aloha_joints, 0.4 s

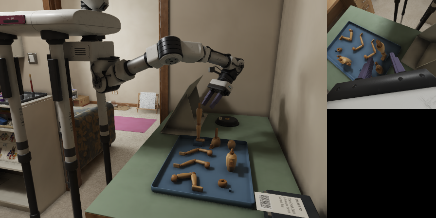R joints 20 115 -112 79 125 -116 9, 706 74 195, -48 -44 -76, -67 74 -1, 47. Torso joints 669. Base. Camera 786 -991 477, -25 93 -28, 96 26 -1
[0.343, 2.006, -1.953, 1.376, 2.188, -2.017, 0.159, 0.43, 0.669, 0.000, 0.000, 0.000]

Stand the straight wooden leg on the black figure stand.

[0.303, 2.017, -2.010, 1.366, 2.198, -2.015, 0.107, 0.43, 0.669, 0.000, 0.000, 0.000]
